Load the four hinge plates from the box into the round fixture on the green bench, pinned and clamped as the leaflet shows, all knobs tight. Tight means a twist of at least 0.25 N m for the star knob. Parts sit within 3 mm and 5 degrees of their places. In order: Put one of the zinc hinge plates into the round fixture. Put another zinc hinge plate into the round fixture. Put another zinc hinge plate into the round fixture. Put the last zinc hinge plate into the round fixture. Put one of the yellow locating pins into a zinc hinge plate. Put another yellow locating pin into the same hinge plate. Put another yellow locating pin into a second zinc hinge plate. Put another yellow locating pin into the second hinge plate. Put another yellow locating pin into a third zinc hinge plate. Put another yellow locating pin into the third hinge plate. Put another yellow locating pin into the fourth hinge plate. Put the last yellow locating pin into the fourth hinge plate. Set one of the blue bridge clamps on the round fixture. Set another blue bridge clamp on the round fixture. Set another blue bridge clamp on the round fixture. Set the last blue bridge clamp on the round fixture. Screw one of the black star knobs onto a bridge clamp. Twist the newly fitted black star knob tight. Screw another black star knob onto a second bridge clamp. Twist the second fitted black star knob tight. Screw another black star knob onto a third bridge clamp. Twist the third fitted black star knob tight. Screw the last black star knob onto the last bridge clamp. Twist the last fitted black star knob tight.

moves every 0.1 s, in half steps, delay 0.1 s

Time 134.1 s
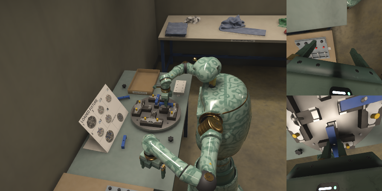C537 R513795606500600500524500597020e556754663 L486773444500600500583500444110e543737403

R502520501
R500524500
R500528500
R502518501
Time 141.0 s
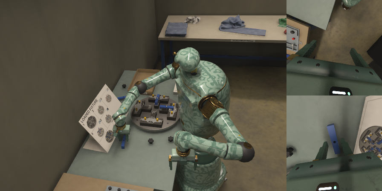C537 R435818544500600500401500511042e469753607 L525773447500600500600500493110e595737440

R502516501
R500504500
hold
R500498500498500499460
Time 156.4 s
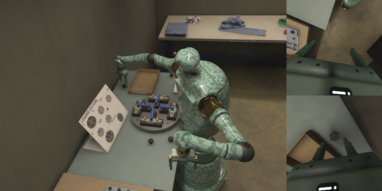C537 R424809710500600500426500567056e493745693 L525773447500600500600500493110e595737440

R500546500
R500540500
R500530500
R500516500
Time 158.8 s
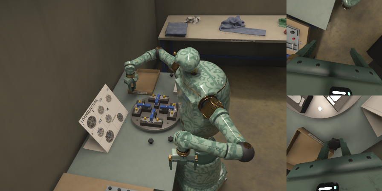C537 R449794657499600500431500428035e507738702 L525773447500600500600500493110e595737440

R548482401498424499500e461500477
R548482401498426499500e456506473
R550488402499430498500e446506464
R548492403499436498500e441510457
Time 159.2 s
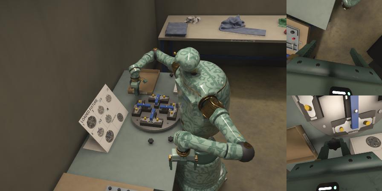C537 R460790637499600501481500402035e499739698 L525773447500600500600500493110e595737440

R544496410499442498500e442512455
R533504432499456498500
R522510458498472499500
R510506480498488499500
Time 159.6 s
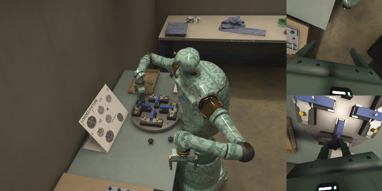C537 R469790619500600501522501403035e487741688 L525773447500600500600500493110e595737440

hold
hold
R500500500
hold
R502502501499500502500
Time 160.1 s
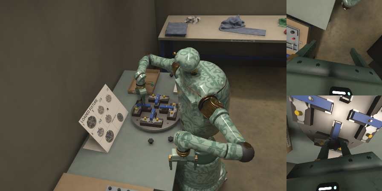C537 R470791616500600500527500404035e486742687 L525773447500600500600500493110e595737440

R502504501
R501510502
R501514502
R502518501
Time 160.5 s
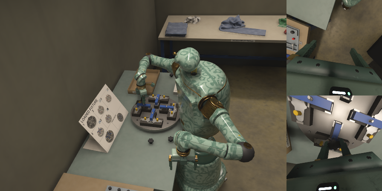C537 R470792616499600500527500404035e486742687 L525773447500600500600500493110e595737440

R502516501
R502510501
hold
hold
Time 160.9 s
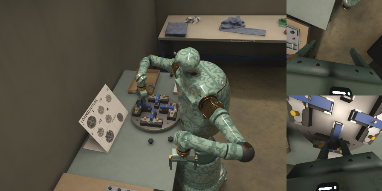C537 R471795616499600500527500404035e486743687 L525773447500600500600500493110e595737440

R500504500500536500500
R500504500500574500500
R500504500500598500500
R500504500499608502500
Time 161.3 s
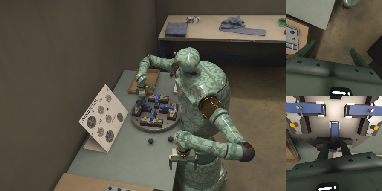C537 R471795616499600500493500400035e486744687 L525773447500600500600500493110e595737440

R500504500499612502500
R500502500500612500500
R500502500500612500500
R500502500500612500500
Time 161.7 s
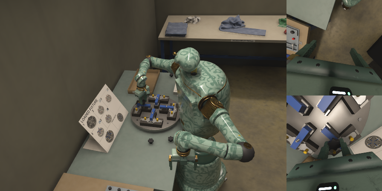C537 R470795616499600500422499438035e487747687 L525773447500600500600500493110e595737440

R499502502500612500500
R499502502500612500500
R499502502500612500500
R499502502500612500500e504528493
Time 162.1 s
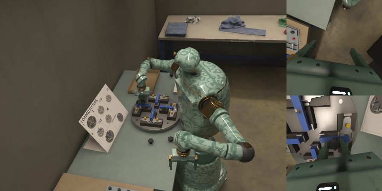C537 R470795616499600499401499516035e487751686 L525773447500600500600500493110e595737440

R499502502500614500500
R499502502500614500500
R502502501500612500500e501512496
R502502501500612500500e500502500
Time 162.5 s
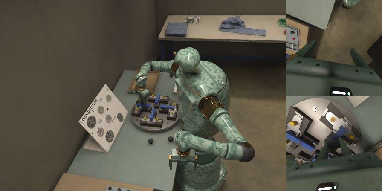C537 R470795616499600499445500584035e488756685 L525773447500600500600500493110e595737440

R502502501500612500500
R502502501500612500500e501504498
R502502501500612500500e500498500
R502502501500612500500e500498500
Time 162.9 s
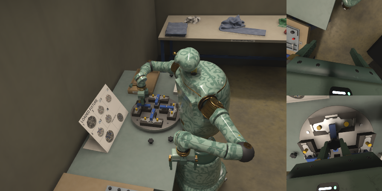C537 R470795616499600499525501597035e488757685 L525773447500600500600500493110e595737440

R502502501500612500500e500500500
R502502501500612500500e501502498
R502502499500614500500e500500500
R501502498500610500500
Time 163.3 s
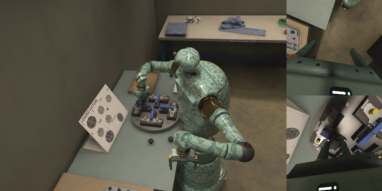C537 R470795616499600500588501547035e488757685 L525773447500600500600500493110e595737440

R501502498500602500500e500504500
R501502498500588500500
R501502498500554500500
R501502498500520500500
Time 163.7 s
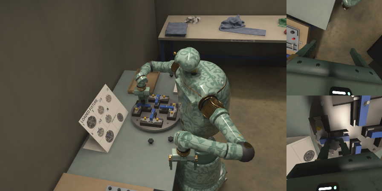C537 R470795616499600500598501480035e488758685 L525773447500600500600500493110e595737440

hold
hold
R501502498500500500515
R501502498500500500513
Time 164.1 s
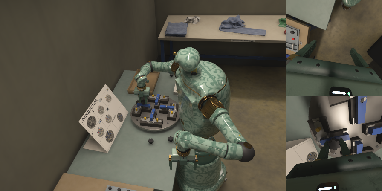C537 R470795616499600500597501476036e488758685 L525773447500600500600500493110e595737440

hold
hold
R499498502500480500500
R500498500500446500500
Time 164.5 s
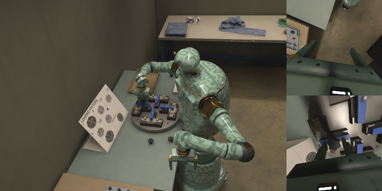C537 R470795616499600500598501478048e488758684 L525773447500600500600500493110e595737440

R500498500500416500500
R502500501500398500500
R501500502500392500500
R502498501500390500500
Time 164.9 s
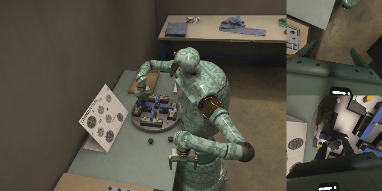C537 R470795616499600500591501541048e488755685 L525773447500600500600500493110e595737440

R500498500500388500500
R500500500500390500500
R500500500500390500500
R502498501500390500500
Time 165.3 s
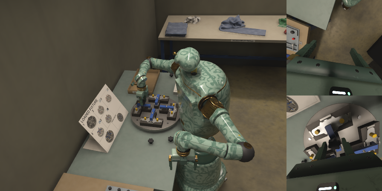C537 R470795616499600500531500595048e487750686 L525773447500600500600500493110e595737440

R502498501501390498500
R500500500500390500500
R500500500498390499500
R499498502500388500500
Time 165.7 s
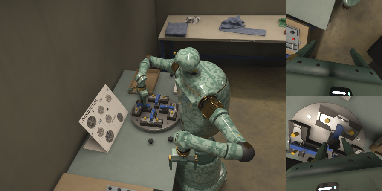C537 R470795616499600500451499587048e487746687 L525773447500600500600500493110e595737440

R499498502500388500500
R500500500500390500500
R502500501500390500500
R502498501500390500500
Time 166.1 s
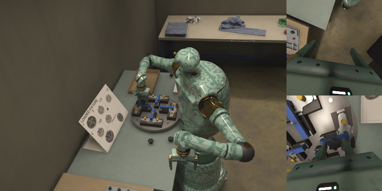C537 R470795616499600500403499522048e486743687 L525773447500600500600500493110e595737440

R500498500500390500500
R500500500500390500500
R500500500500388500500
R500498500500390500500
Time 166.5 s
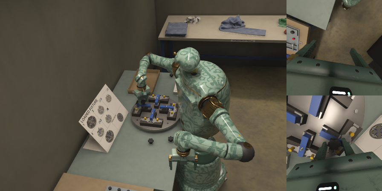C537 R470795616498600500418499443048e486740687 L525773447500600500600500493110e595737440

R502498501500390500500
R502500501501390498500
R500500500500394500500
R500498500500402500500
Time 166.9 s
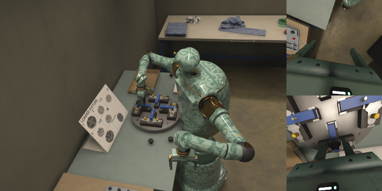C537 R470795616499600499486499401048e486738687 L525773447500600500600500493110e595737440

R502498501500428500500
R500500500500468500500
hold
R500500500500500500500
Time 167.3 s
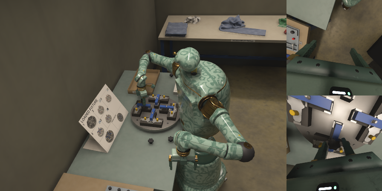C537 R470795616499600499528500404048e486736687 L525773447500600500600500493110e595737440

R502498501500500500460
R502498501500500500460
R500498500500500500460
R500500500500500500490
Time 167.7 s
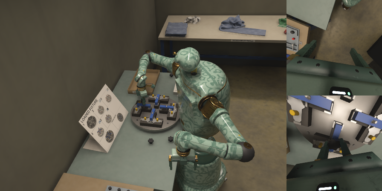C537 R470795616499600499528500404035e486736687 L525773447500600500600500493110e595737440

R500500500500520500490
R500500500500556500490
R500500500500586500500
R500500500500602500500
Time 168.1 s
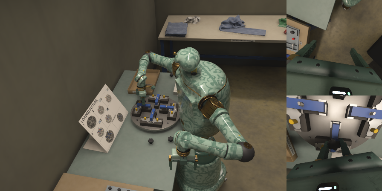C537 R470795616499600499501499400035e486737687 L525773447500600500600500493110e595737440

R500500500500608500500e500504500
R500498500500610500500
R499498502500610500500
R499498502500610500500
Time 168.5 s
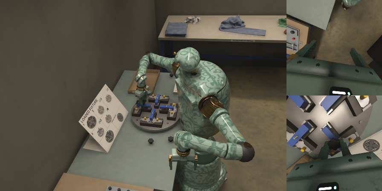C537 R470795616499600500428499430035e486739687 L525773447500600500600500493110e595737440

R499498502500612500500
R500498500500612500500
R500498500500612500500
R500498500500612500500
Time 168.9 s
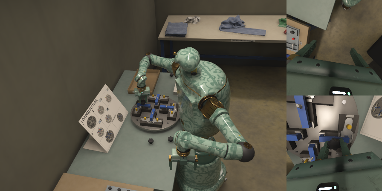C537 R470795616499600500400499506035e486742687 L525773447500600500600500493110e595737440

R499498502500612500500
R501498502500610500500
R502498501500610500500
R502498501500612500500
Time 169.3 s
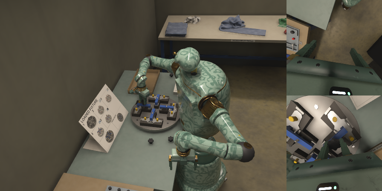C537 R470795616499600500437499578035e487745687 L525773447500600500600500493110e595737440

R502498501500610500500
R502498501500610500500
R502498501500612500500
R500498500500610500500
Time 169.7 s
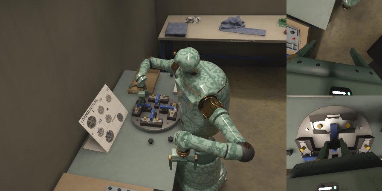C537 R470795616499600500515500599035e487749687 L525773447500600500600500493110e595737440

R500498500500610500500
R500498500500612500500
R500498500500612500500
R500498500500610500500
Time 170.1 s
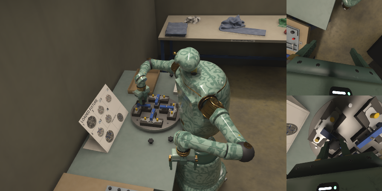C537 R470795616499600500583501555035e488753686 L525773447500600500600500493110e595737440

R500498500500606500500
R500498500500598500500
R500498500500570500500
R500498500500532500500
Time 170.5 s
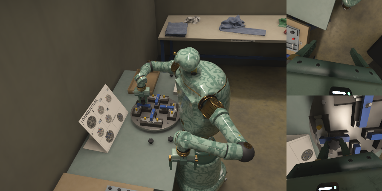C537 R470795616499600499599501484035e488758685 L525773447500600500600500493110e595737440

hold
hold
R500498500500500500514
hold
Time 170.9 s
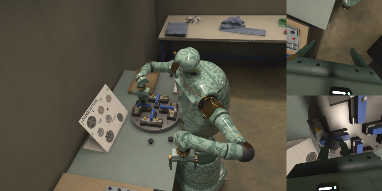C537 R470795616499600499597500476035e488759685 L525773447500600500600500493110e595737440

hold
hold
R502498501500494500500
R502498501500464500500
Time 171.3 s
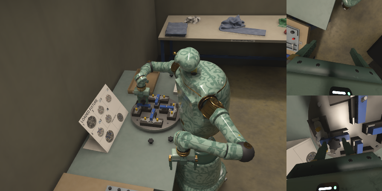C537 R470795616499600499597500476049e488758685 L525773447500600500600500493110e595737440

R500500500500428500500
R500500500500406500500
R500498500500396500500
R502498501500390500500
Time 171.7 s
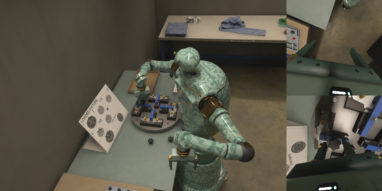C537 R470795616499600500595501531049e488755685 L525773447500600500600500493110e595737440

R502500501500388500500
R502500501500390500500
R499498502500390500500
R499498502498390499500
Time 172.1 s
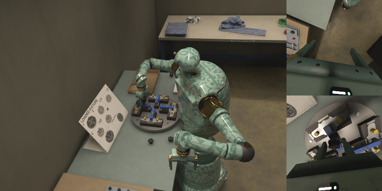C537 R470795616499600500541500591049e487751686 L525773447500600500600500493110e595737440

R500498500498390499500
R500498500500388500500
R502500501500390500500
R500500500500390500500
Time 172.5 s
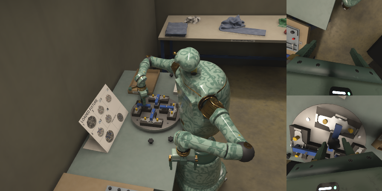C537 R470795616499600500460500592049e487747687 L525773447500600500600500493110e595737440

R502498501500390500500
R502498501498390499500
R500500500498388499500
R500500500500390500500
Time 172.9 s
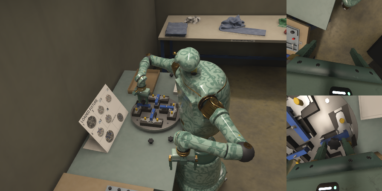C537 R470795616499600500405499532049e486743687 L525773447500600500600500493110e595737440

R500498500500390500500
R500498500500390500500
R500500500500390500500
R502500501500388500500
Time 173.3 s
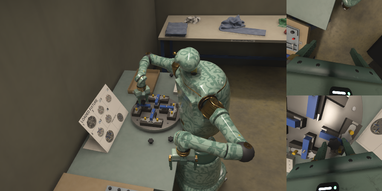C537 R470795616499600500412499452049e486741687 L525773447500600500600500493110e595737440

R502498501500388500500
R500498500500390500500
R500500500500392500500
R500500500500398500500
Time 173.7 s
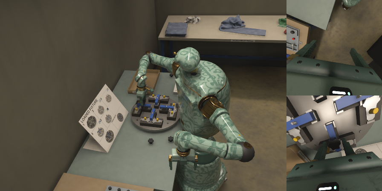C537 R470795616499600500476499403049e486738687 L525773447500600500600500493110e595737440

R502498501500412500500
R500498500500448500500
hold
R500500500500498500500
